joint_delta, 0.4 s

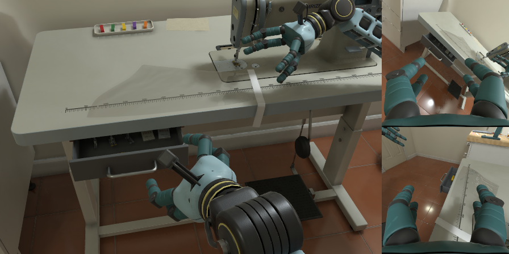R joints 23 47 -9 109 98 -62 45, 533 -165 228, 44 83 -34, 89 -44 8, 112, tips 19 -66 131, 19 66 131, -19 66 131, -19 -66 131. L joints -14 58 30 137 75 -57 125, 476 264 258, 77 -45 -44, -20 -83 51, 72, tips 19 43 131, 19 -45 131, -19 -45 131, -19 45 131. Torso joints 509. Camera 239 581 680, 43 -63 -65, -83 -56 0

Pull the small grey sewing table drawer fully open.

R500500500500501500499500 L555410272396375646599476t500488500i500511500m500511500r500489500
